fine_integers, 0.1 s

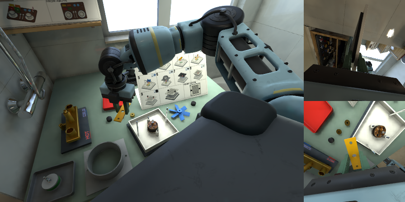R 459 -197 151, -1 0 -100, -80 -60 1, 29. L 211 387 24, 87 -50 0, 0 1 100, 16. Base. Head -39 43. Camera 91 -52 557, 57 -46 -69, -63 -78 0
45940,-19674,15067,28075,-14039,-115,2881,21087,38735,2352,14079,8237,8141,1555,0,0,0,-6782,7568

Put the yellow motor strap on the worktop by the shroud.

48892,-15865,13881,25964,-17639,-75,0,21065,38741,2375,14032,8206,8166,0,-17,8,-2,-6773,7562
